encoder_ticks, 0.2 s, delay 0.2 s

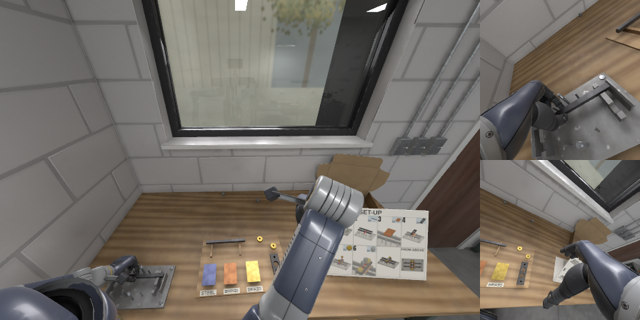R joints -70 65 51 108 -59 -98 -17, 466 -38 399, 0 0 -100, 100 0 0, 96, tips 15 -12 123, 21 106 124, 4 106 125, -13 107 122, -28 104 102. L joints 101 81 -146 76 31 8 65, 295 549 47, 4 -10 -99, -95 -32 0, 3, tips 15 -34 125, 16 -59 127, 7 -45 63, -10 -43 56, -22 -41 51. Torso joints 754. Base. Camera 118 32 800, 82 27 -51, 31 -95 0
1257,2793,2623,3278,1373,935,1857,96,15,-12,123,21,106,124,4,106,125,-13,107,122,-28,104,102,3196,2966,388,2911,2396,2140,2783,3,15,-34,125,16,-59,127,7,-45,63,-10,-43,56,-22,-41,51,754,0,0,2048

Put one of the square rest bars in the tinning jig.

1257,2793,2623,3278,1373,935,1857,96,15,-12,123,21,106,124,4,106,125,-13,107,122,-28,104,102,3194,2967,386,2909,2396,2142,2784,16,15,-25,125,15,-69,125,7,-44,67,-10,-41,60,-22,-40,55,754,0,0,2048
